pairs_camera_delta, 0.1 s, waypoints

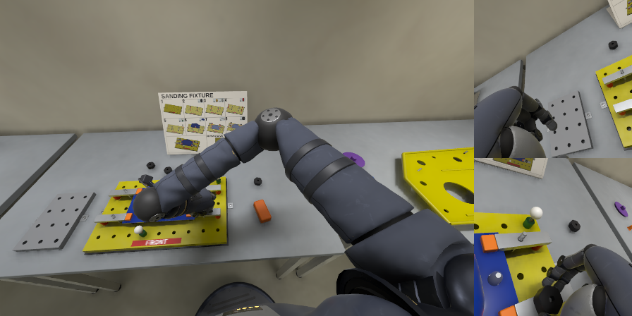R -121 174 550, 0 69 72, 70 -51 49, 29, tips 13 24 124, 25 67 126, 7 70 126, -10 43 56, -22 42 51. L -529 128 291, 0 70 72, 32 68 -66, 20, tips 15 -23 124, 15 -71 125, 6 -43 74, -10 -40 66, -21 -39 60. Base. Head -14 46. Camera 601, 0 -69 -72

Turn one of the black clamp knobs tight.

R: position x=+0 y=+0 z=-1 rotation rx=+0.0 ry=-1.3 rz=-1.5 grip=+4 thumb thumb_x=+1 thumb_y=-3 thumb_z=-1 index index_x=+0 index_y=+2 index_z=-1 middle middle_x=+0 middle_y=+3 middle_z=-1 ring ring_x=+0 ring_y=+0 ring_z=+0 little little_x=+0 little_y=+0 little_z=+0 | L: position x=+1 y=+0 z=+0 rotation rx=+0.2 ry=+0.3 rz=+0.2 grip=-1 thumb thumb_x=+0 thumb_y=+0 thumb_z=+0 index index_x=+0 index_y=+1 index_z=+0 middle middle_x=+0 middle_y=+0 middle_z=+0 ring ring_x=+0 ring_y=+0 ring_z=+0 little little_x=+0 little_y=+0 little_z=+0 | base forward=+0 left=+0 turn_left=+0.0 | head pan=+0.1 tilt=+0.1
